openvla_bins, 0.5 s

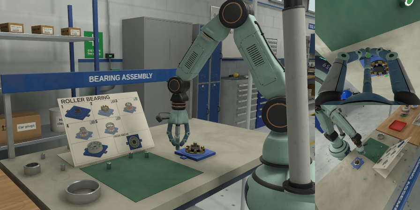R 87 164 1214, -1 99 16, 12 -16 98, 13, tips 0 -13 146, 13 8 147, -13 7 147. Base. Camera 1327, 1 -99 -17

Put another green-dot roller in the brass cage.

200 117 166 129 128 129 1 128 130 127 124 125 125 132 126 125 128 128 128
